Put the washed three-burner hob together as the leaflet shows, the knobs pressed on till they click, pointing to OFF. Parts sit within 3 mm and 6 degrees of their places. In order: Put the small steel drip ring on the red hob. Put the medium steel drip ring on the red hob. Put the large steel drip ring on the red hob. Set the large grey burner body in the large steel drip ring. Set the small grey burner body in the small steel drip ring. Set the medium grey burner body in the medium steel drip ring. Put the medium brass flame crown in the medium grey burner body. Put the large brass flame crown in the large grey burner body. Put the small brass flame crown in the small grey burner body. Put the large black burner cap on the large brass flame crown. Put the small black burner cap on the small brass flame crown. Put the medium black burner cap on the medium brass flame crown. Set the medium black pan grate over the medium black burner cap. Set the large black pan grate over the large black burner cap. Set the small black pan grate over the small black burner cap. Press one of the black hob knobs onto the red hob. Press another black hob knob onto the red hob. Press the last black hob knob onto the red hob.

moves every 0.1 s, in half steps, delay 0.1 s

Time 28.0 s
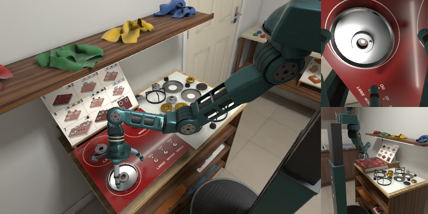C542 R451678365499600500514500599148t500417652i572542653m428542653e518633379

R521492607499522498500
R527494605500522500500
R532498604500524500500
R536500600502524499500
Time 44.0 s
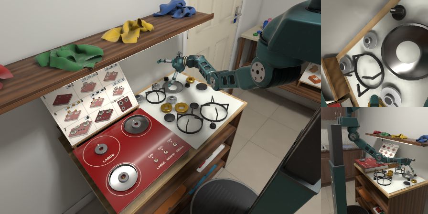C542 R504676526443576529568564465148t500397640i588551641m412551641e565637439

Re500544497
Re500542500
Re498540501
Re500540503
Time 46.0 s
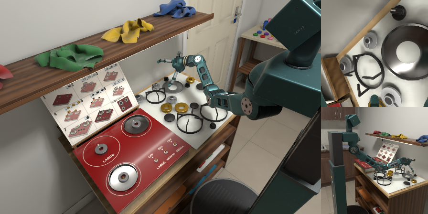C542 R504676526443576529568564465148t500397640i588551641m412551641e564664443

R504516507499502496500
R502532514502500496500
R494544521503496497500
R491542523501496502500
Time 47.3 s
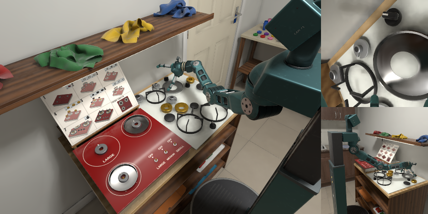C542 R502691532442576529568565465148t500397640i588551641m412551641e563660445

R500530500
R500520500
R500510500
R500504500
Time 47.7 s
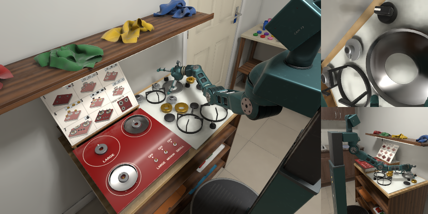C542 R502696532442576529568565465148t500397640i588551641m412551641e563660445

R500502500
hold
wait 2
R500500500t500506505i496498504m504497504
R500502500t500512509i491495508m509495508
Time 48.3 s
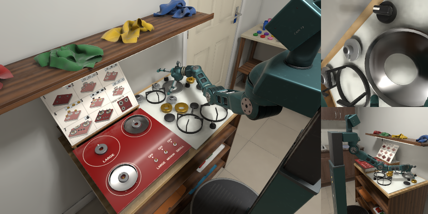C542 R502696532442576529568565466148t500398641i588551641m412551641e563660445

Rt500512509i490494508m510494508
Rt500511507i489494508m511494508
Rt500498498i497498501m503498501
Rt500500498i492495503m508495503
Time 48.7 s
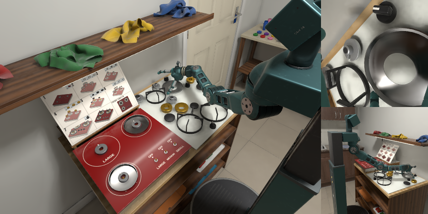C542 R502696532442576529568565465148t500411650i582547647m418547647e563660445

Rt500504500i486492505m514492505
Rt500510504i481489508m519489508
Rt500509503
hold
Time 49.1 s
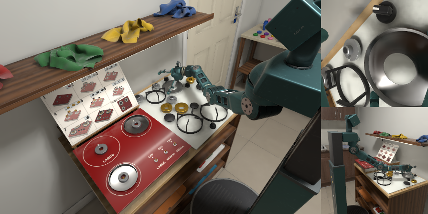C542 R502696532443576529568564465148t500419651i581547647m419547647e563660445

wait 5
R500500500
R500486500501498502500
R502470499
R506446498503496500500
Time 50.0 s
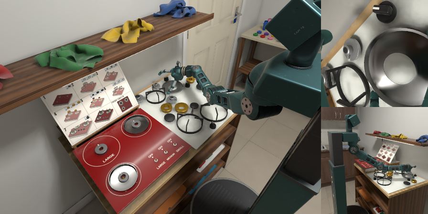C542 R502694532442576529568565466148t500419651i581547647m419547647e563660445

R509432492503494500500
R510414481503490500500
R507406468502488499500
R496406451500488497500
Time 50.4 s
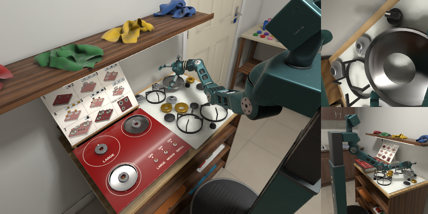C542 R504680529440576527570566471148t500419651i581547647m419547647e565661445

R485416435497486497500
R468436420496484495500
R457454414495482497500
R449472410495480497500
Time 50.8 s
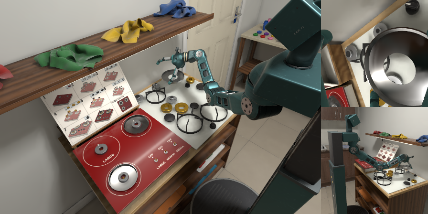C542 R498664513440578519575563478148t500419651i581547647m419547647e561663443

R443484409496478498500
R440492409494478499500
R440496409494478499500
R442498408496478498500
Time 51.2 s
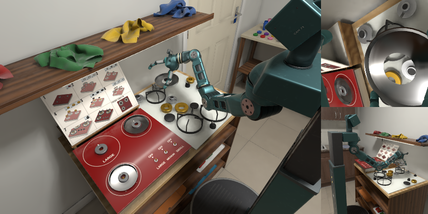C542 R487661494439579508578562488148t500419651i581547647m419547647e555666438

R442500408497476500500
R442498408497476500500
R443498407496476498500
R443498407499476498500
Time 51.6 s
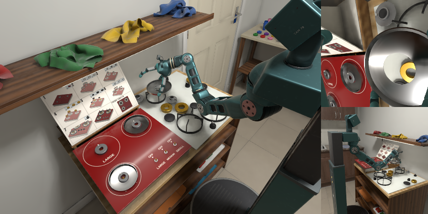C542 R475661474439579496579561500148t500419651i581547647m419547647e548669432

R445498408500474497500
R443498407500472497500
R442496408500472500500
R442498408502474499500
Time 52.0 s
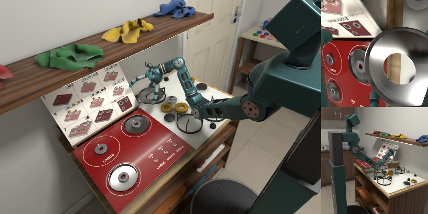C542 R463661455442580485579560515148t500419651i581547647m419547647e540669427

R445498408502474499500
R443498407503474500500
R443498407503472500500
R442498408501472502500
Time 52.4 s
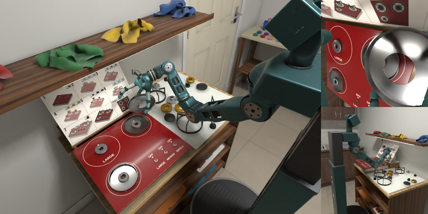C542 R451661435446581476575559531148t500419651i581547647m419547647e532668420

R443498409501474502500
R440498409501474502500
R437498412501476502500
R431502417500478503500
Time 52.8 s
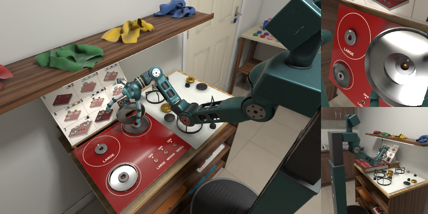C542 R439661416451581467567559545148t500419651i581547647m419547647e523664413

R426504421498480504500
R423510423498484504500
R426516424498490504500
R429528424497496505500
